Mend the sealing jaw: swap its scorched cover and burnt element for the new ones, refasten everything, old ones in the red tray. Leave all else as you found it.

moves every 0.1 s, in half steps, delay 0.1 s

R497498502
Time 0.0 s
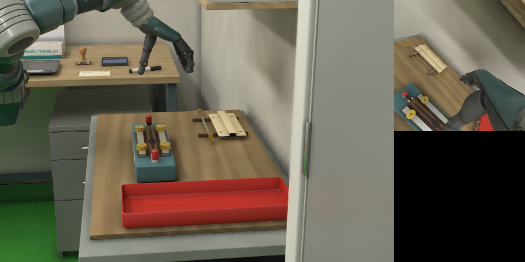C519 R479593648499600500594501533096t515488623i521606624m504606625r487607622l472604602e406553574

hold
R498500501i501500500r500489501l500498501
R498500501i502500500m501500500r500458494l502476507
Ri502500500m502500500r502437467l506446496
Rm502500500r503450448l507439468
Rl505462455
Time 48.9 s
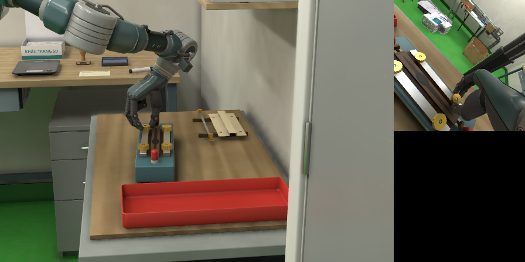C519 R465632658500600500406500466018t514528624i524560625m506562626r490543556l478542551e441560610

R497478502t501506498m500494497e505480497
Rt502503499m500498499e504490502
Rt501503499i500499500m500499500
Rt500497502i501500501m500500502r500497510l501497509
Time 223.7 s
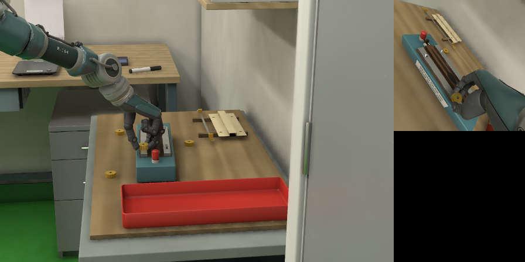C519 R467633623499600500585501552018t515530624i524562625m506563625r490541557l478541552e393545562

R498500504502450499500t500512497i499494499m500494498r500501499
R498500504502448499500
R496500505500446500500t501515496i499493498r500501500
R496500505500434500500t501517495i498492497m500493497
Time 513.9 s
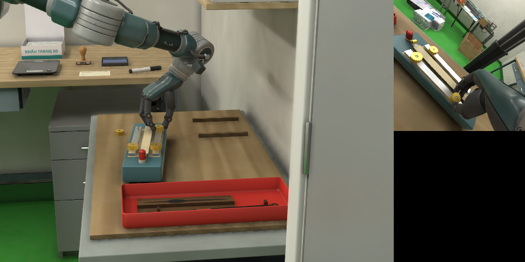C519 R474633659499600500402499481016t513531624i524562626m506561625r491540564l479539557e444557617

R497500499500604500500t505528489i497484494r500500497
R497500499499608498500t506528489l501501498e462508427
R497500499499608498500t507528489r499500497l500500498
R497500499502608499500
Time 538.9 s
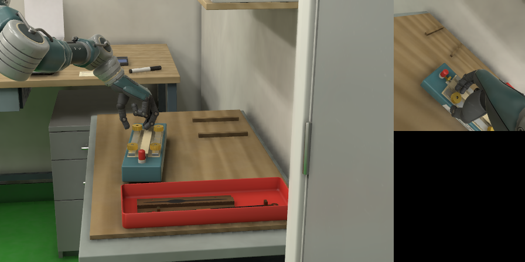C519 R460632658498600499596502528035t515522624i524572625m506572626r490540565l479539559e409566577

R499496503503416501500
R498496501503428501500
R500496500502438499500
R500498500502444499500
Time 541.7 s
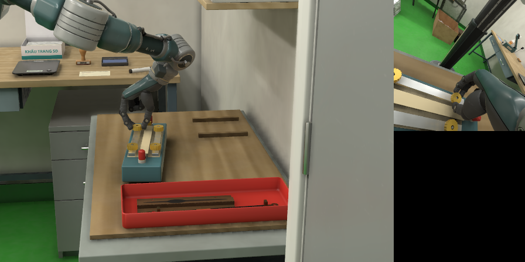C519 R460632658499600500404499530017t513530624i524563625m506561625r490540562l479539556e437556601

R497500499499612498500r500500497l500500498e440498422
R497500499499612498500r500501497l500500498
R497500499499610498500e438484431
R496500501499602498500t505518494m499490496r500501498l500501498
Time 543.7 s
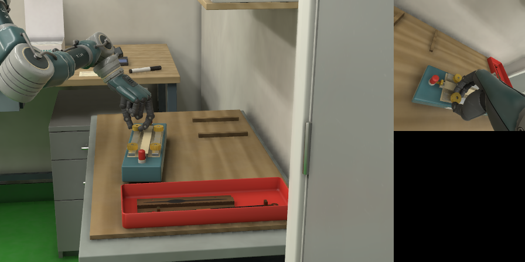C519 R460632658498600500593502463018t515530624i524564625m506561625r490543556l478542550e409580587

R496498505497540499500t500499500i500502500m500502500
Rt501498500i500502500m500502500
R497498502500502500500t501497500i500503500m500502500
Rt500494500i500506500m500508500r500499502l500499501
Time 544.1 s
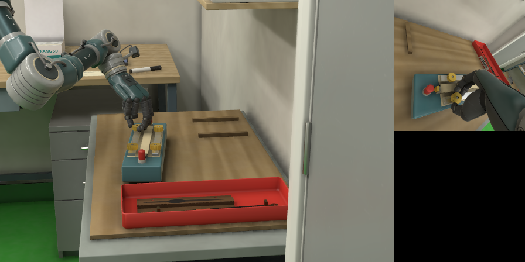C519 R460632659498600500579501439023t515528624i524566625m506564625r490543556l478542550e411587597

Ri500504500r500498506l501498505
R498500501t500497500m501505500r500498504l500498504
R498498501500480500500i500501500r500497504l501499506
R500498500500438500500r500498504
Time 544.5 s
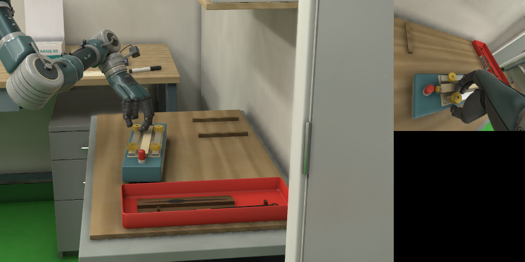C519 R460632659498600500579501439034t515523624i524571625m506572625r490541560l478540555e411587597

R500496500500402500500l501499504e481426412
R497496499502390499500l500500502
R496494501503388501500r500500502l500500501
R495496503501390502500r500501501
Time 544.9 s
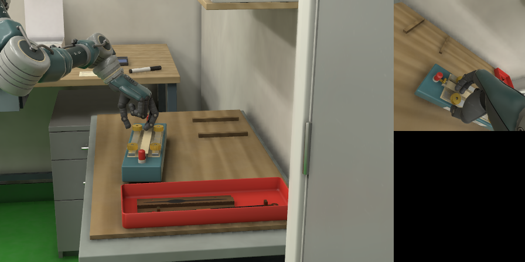C519 R460632658498600499600502503034t515522624i524571625m507572625r490539564l479539559e408575583

R497496502503398501500r500501501
R497496502503412501500r500501501
R498496501503424501500e512446482
R499498503503436501500
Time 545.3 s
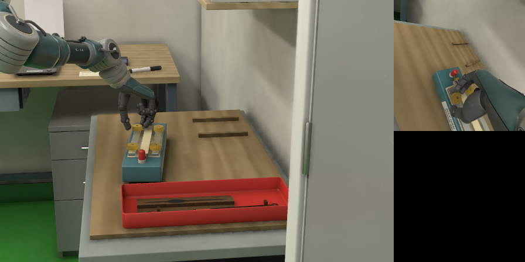C519 R459632658498600498575502566034t515522624i524571625m507572625r490540566l479539559e406561573

R501498502503444501500
R498498501503446501500
R498498501502442499500
R498498501500436500500
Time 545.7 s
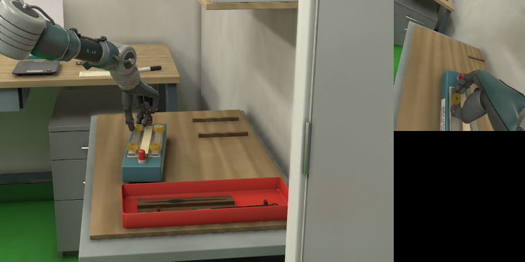C519 R460631658498600499541501591034t515522624i524571625m507572625r490540566l479539559e410554572

R498498501500428500500
R498498504501414502500
R496500505501402502500
R499498506503394501500
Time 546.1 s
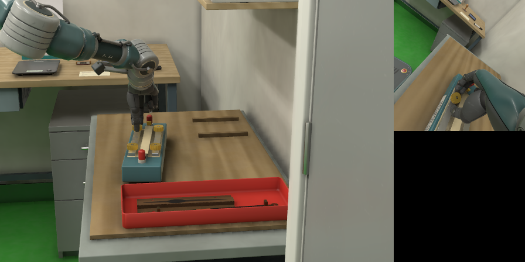C519 R460632658499600499486501599034t515522624i524571625m507572625r490540566l479539559e416554577

R498498504503390501500e563516567
R497500502501388502500
R497502502500388500500t500502500i500497500m500496500
R497502502500388500500t500504500i500496500m500495500e560498580
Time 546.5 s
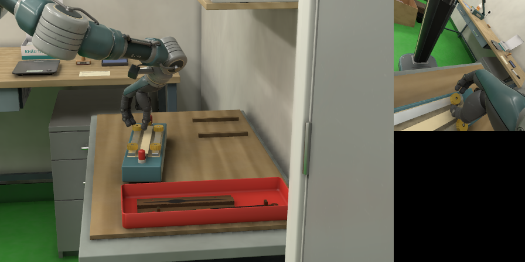C519 R460632658499600501420498559034t515522624i524571625m507571625r490540566l479539559e428558590

R498502501499388498500i500496500m500495500
R498502501497388499500t500503500i500496500m500495500
R498504501497398499500t500503500i500496500m500495500
R498502501497436499500i500496500m500495500
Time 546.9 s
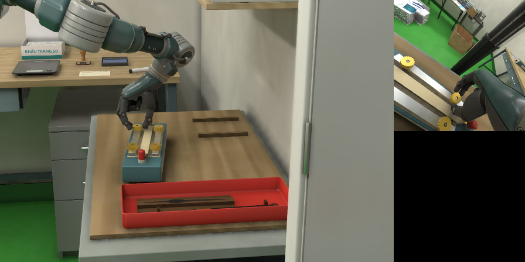C519 R460632659498600501401498483024t515526624i524566625m507565625r490540566l479539559e439558605

Rt500503500i500498500m500495500
Rt500503501i499500500m500500499
R500500500500500500500t501500500i499499500m500498499
Rt501508498i499495499m499495498r500500499l500500499
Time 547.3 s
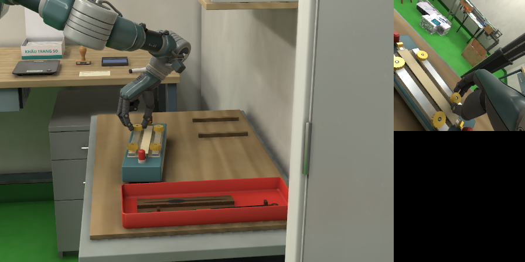C519 R460632658498600500406498465021t515528625i524565626m507563625r490540566l479539559e441557609

Rt501515495i499491497m499491496r500500497l501500497
R498500501499510498500t501518494i499489497m499489496
R498500501499550498500m500490496r500500497e490500478
R498498501499590498500t502515496i499491498m500491497r500500497l501500498
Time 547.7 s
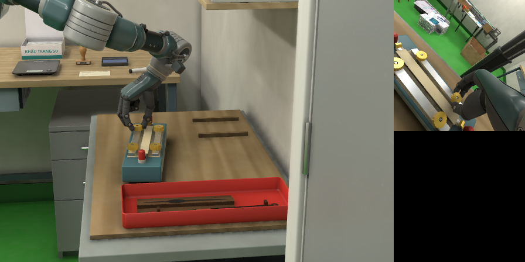C519 R460633658499600500404498471017t515530624i524563625m505561625r490540563l479539557e441558609

R497498499500608500500t502511497i498493498m500493498l500500498
R497500499500610500500t502514496i498492498m500492497r500500497l500500498e454506430
R497500499499612498500t503516495i498491497m500491496r500500497l500500498
R497500499499612498500t503518494i498490497m500490496l500501498
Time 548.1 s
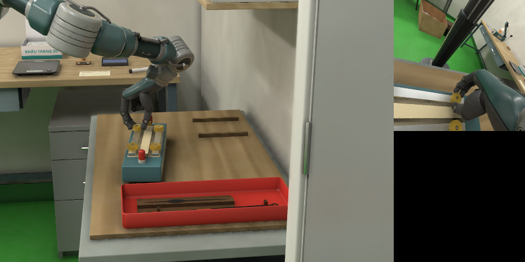C519 R460633658498600500411499546017t514530624i524563625m506561625r490540560l479539554e434559597

R497500499499612498500r500501498l500501498e436492425
R497500499499610498500
R496500501499606498500r500501498l500501499
R496500501499598498500e450476449
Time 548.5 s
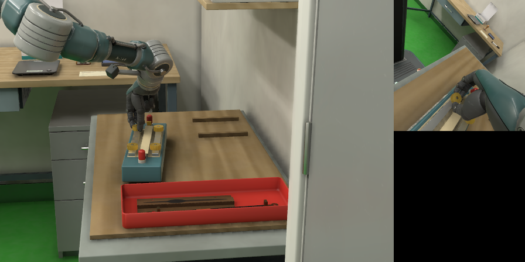C519 R460633658499600499471501596017t514530624i524563625m506561625r490541558l479541552e421557582

R496500501499588498500
R496500501500578500500r499501499l500501499
R494500502500568500500e465506480
R494500502499560498500
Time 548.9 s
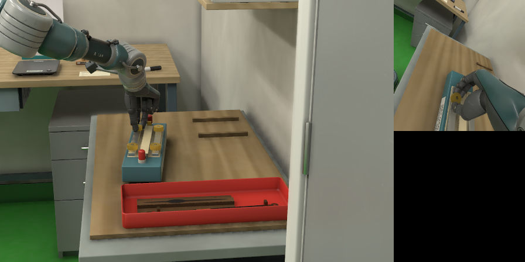C519 R460633658498600499532501595017t514530624i524563625m506560625r490542556l478542551e413553574

R494500502499556498500
R494500502499554498500
R494500502499558498500
R495500503497568499500
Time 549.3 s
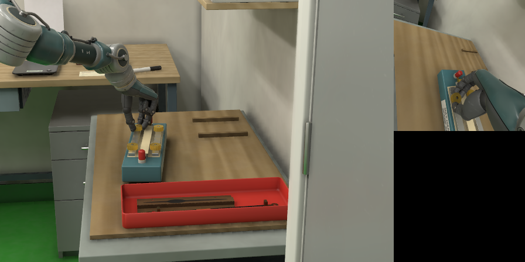C519 R460632658498600500567501574017t514530624i524563625m506561626r490542556l478542551e407557572

R495500503497582499500
R495500503499596498500
R495500503499606498500
R496500505497610499500m500491496r500501500e521582568
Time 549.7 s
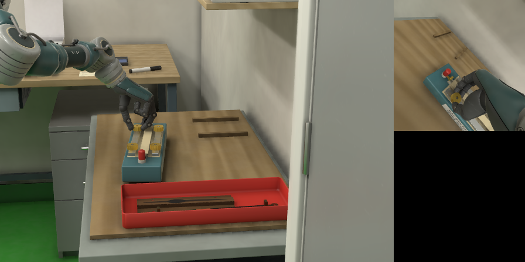C519 R460633658498600500598502522017t514530624i524563625m506561626r490542556l478542551e405567576

R496500505497612499500t502508498i499495499m500496498
R498498504497612499500t500499500i500501500m499500500r500499500
R495498503497584499500m500501500r500499500
R495500503497540499500t500499500i500502500m500502500
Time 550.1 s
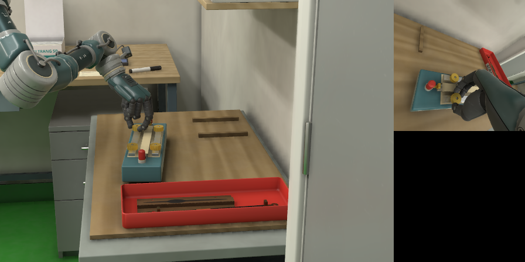C519 R460632658499600500584501446020t513528624i524564626m505562626r490542556l478542551e409585592

Rt501499500i500502500m500502500
R497500502500502500500t501497500i500504500m500502500
Rt501494500i500508500m500509499r500499504l500499501
Rt501495500m501507499l501498505
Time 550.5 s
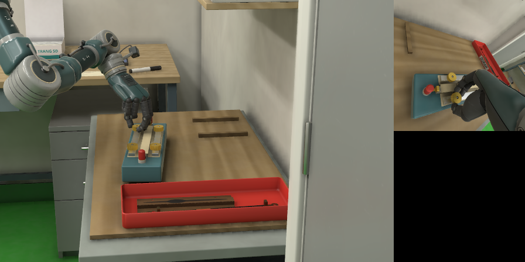C519 R460632659499600500579501438025t514526624i524567625m506565626r490541556l478542551e410588597

Ri500507500r500499507l500498504
Rl501498506
R498498501500476500500r500500504e501478473
R498496501500432500500r500500502l501500504
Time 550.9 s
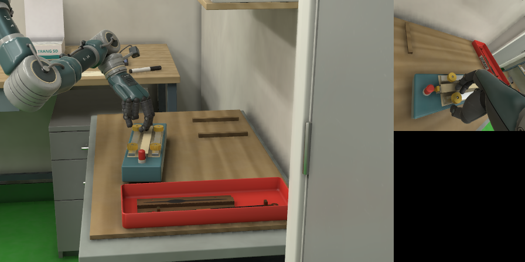C519 R460632659499600500580501440035t515522624i524574625m506571625r490540563l478539557e410588597

R497496499501400502500i500499500r500500502l500500502
R497496499501390502500i500497500
R497494502503390501500e479410421
R497494502503390501500i500498500
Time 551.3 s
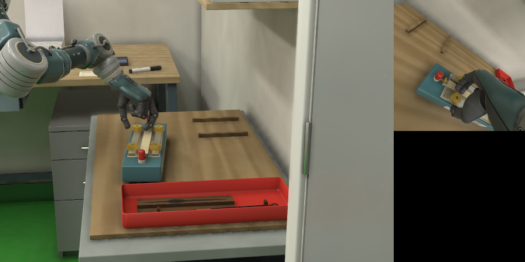C519 R460632658498600499600502505035t515522624i524573625m507571625r490540566l478539559e407576582

R498494501503398501500
R498496501503412501500
R499498503503426501500
R499498503503438501500
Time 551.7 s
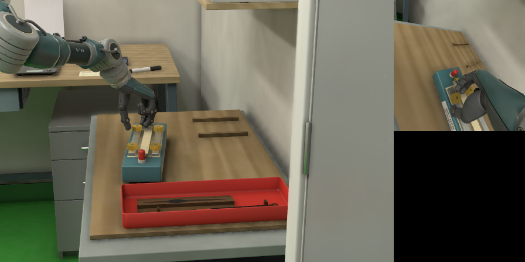C519 R460632658498600498574503568034t515522624i524571625m507571625r490540566l478539560e406561573

R499498503502444499500
R498498501502446499500
R498498501502442499500
R499498503503436501500
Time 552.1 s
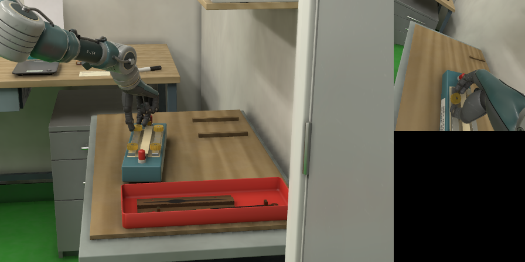C519 R460632658499600499540501592034t515522624i524571625m507571625r490540566l478539560e409555572

R499498503501426502500
R498498504501412502500
R498498504501400502500
R496500505503394501500e560518559
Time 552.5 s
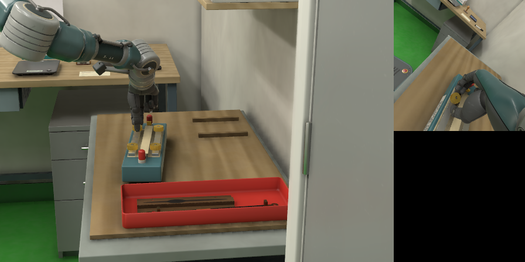C519 R460631658498600499484500599034t515522624i524571625m507571625r490540566l478539560e416556577

R498498504502390499500
R497500502500388500500
R496502501500388500500t500503500i500496500m500497500e563504578
R498504501500388500500t500504500i500495500m500496500
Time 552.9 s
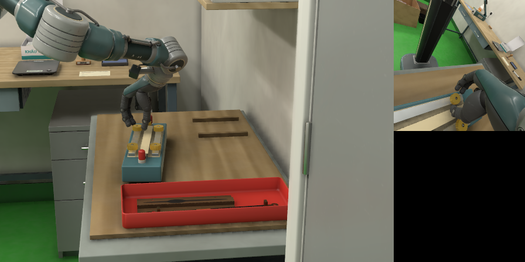C519 R460632658499600500418499558034t515522624i524571625m507571625r490540566l478539560e428559590

R498502501500388500500i500495500m500496500
R497504502497388499500t500503500i500495500m500496500e543492570
R497502499497402499500t500503500i500495500m500496500
R498500501497442499500i500495500m500496500
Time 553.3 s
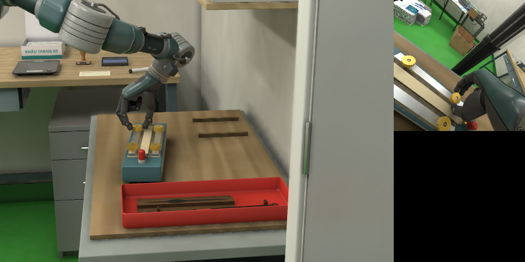C519 R460632659498600501402498481024t515527624i524565625m507566625r490540566l478539560e439558605

Rt500503500i500500499m500495500
R500502500499496498500t500503500i500500499m500495500
Rt500501500i500497499m499500500
R498500501t501507498i499493499m500497498r500500499l501500499
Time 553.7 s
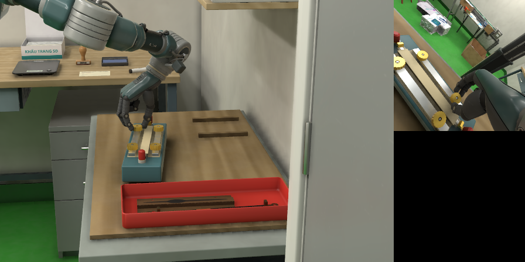C519 R460632658498600500406498465020t515529624i524565625m506562626r490540566l478539560e441558609

Rt501513496i498490498m500494497r500500497l501500497
Rt502517495i498489497m500491496
R498500501500514500500t502515496m500493497r500500497l501500497
R498500501500554500500m500493497r500500497l501500497
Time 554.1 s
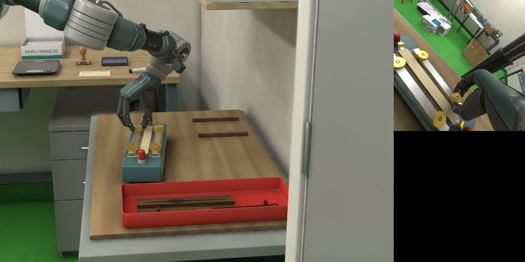C519 R460633658499600500406499466018t515530624i524563625m506562625r490540563l479539557e441558609

R498500501500592500500t502516495m499492497
R498500501499608498500t502517495r500500497l500500498e462506439
R498500501499612498500r500501497l500500498
R497500502499612498500i498490497
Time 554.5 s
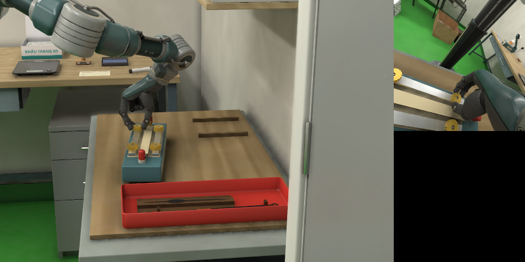C519 R460633658499600499404499529017t514530624i524563625m505562625r490540559l479539554e436559601

R497500502500612500500r500501498l500501498e440496422
R497500499499610498500
R497500499499608498500
R497500502499604498500r499501499l500501499
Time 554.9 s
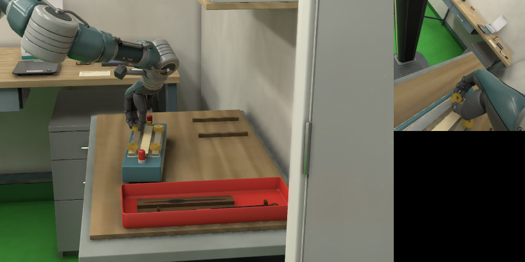C519 R460633658498600499455500590017t514530624i524562625m505562625r490541557l479540552e424559585

R497500502501600497500e450474449
R497500502501590497500
R497500502499578498500r500502499l500501500e465492473
R497500502499566498500
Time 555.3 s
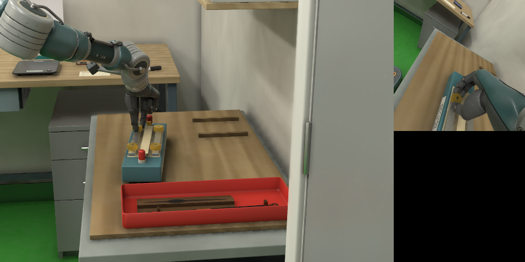C519 R460632658498600499523501597017t514530624i524562625m505561625r490542556l478541551e413554575

R496500501500560500500e471516488
R497500502500556500500
R497500502498556501500
R495500503497562499500
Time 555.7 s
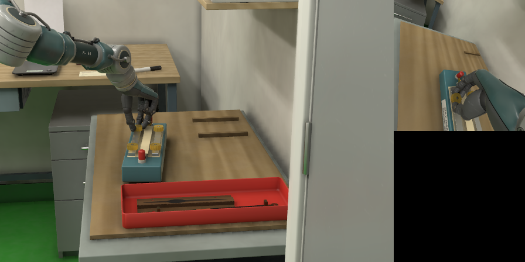C519 R460632658498600500561501579017t514530624i524562625m505561625r490543556l478542551e408557572

R497500502497570499500
R497500502499584498500
R497500502499598498500
R497500502497608499500
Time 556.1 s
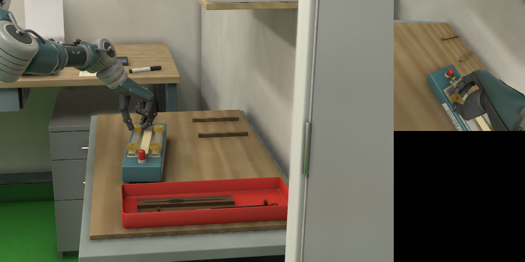C519 R460632658499600500594501535017t514531624i524563625m505562625r490543556l478542551e405566574

R498500504497612499500t503514495i498491497m500494497e522584577
R498500504497612499500t501505499i499497499m500498499
R497500502497608499500t500499500i500501500m500501500
R495500503498572501500i500502500
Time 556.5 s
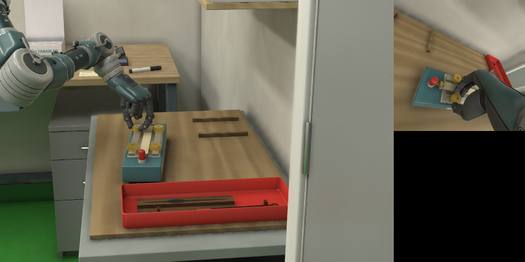C519 R460632659499600500590501457018t514529624i524563625m505562625r490543556l478542551e408583589

R495500503497530502500t500499500i500502500m500502500
Rt500498500i500502500m500502500
Rt501495500i500505500m500505500r500499501l500500501
Rt501494500i500507500m500507500r500498504l501498503
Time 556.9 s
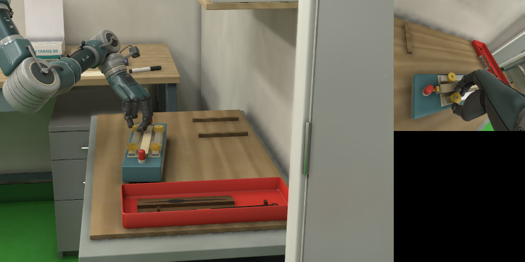C519 R460632658499600499578501438023t514528624i524566626m505565625r490543556l478542551e409590598

Ri500507500m501505500r500499503l501497504
R499500503i500506499r500499506l501497504
Rm501501500l500499505
Ri500502500l500501503
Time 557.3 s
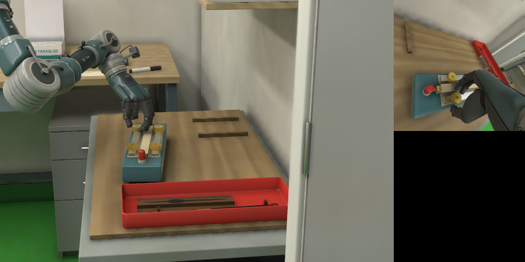C519 R460633659498600499579501438035t515523624i524573625m506571625r490541561l479538556e409590598

Ri500498500r500500502l500501503
Ri500497500r500500502
Ri500497500
R499500503500480500500r500500502e501480476
R499498503502438499500r500499501
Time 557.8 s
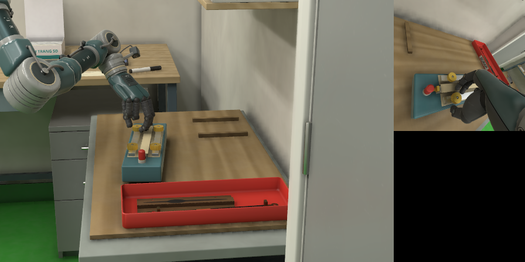C519 R460633659498600499579501438035t514522624i524572625m506571625r490541565l478539559e409590598

R497496499503404501500
R496496498501390502500
R497496499501388502500e480410415
R497494502503390501500
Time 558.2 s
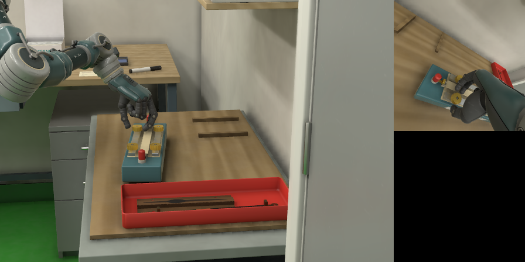C519 R460632659498600499600502492034t515522624i524571625m506571625r490540566l478539559e406577583

R497494502503398501500
R498496501503410501500
R501498502503424501500
R501498502504438499500
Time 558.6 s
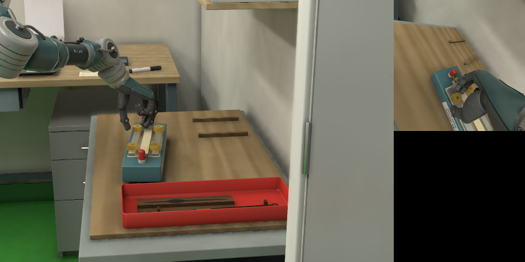C519 R459632659498600498579503561034t515522624i524571625m506571625r490540566l478539559e405562573

R498498501503444501500
R498498501502446499500
R499496503502442499500
R499498503500436500500
